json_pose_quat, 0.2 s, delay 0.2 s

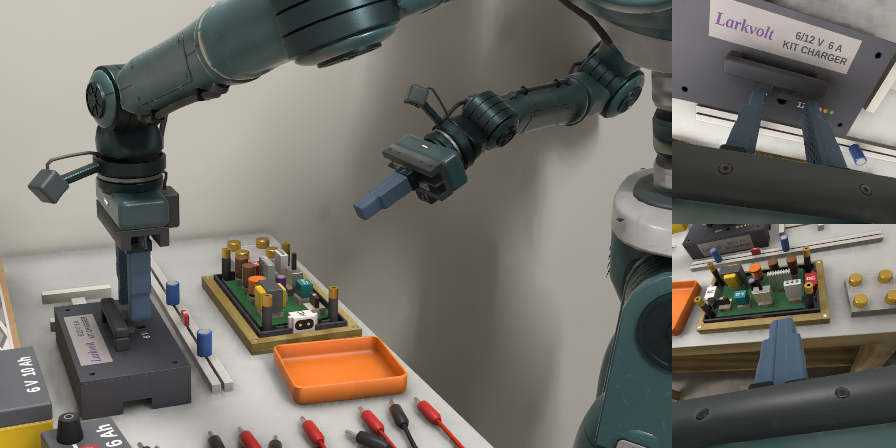R 364 26 99, 55 69 -47, 78 -62 1, 0. L 493 349 70, 1 0 -100, 73 -68 1, 34. Base. Camera -40 1138 451, 35 -89 -30, -93 -38 3
{"right": {"position": [0.364, 0.026, 0.099], "rotation": [0.222, -0.770, -0.375, -0.466], "gripper": 0.000}, "left": {"position": [0.493, 0.349, 0.070], "rotation": [0.004, 0.917, 0.398, 0.003], "gripper": 0.034}, "base": [0.000, 0.000, 0.000]}

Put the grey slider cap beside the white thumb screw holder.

{"left": {"position": [0.493, 0.349, 0.056], "rotation": [0.004, 0.919, 0.394, 0.003]}}
